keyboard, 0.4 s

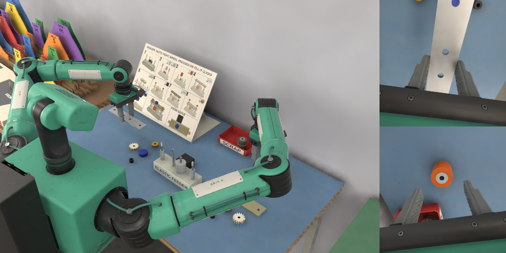R 278 984 1168, 1 100 1, -69 1 -73, 64. L -258 920 1320, 0 100 0, -69 0 -73, 39. Base. Camera 1924, 0 59 81, 100 0 0

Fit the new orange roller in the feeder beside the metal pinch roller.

R> d3 f8 s7 L> x6
